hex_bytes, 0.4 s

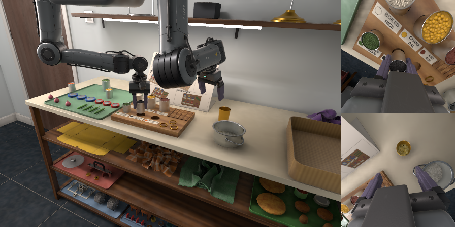R 201 330 910, 25 94 23, 66 0 -75, 94. L -135 416 942, 0 100 0, 100 0 9, 41. Base. Camera 1289, 1 43 90, 100 -3 0

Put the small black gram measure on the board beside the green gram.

80080080080080080000080080D823800800800A9A800800800
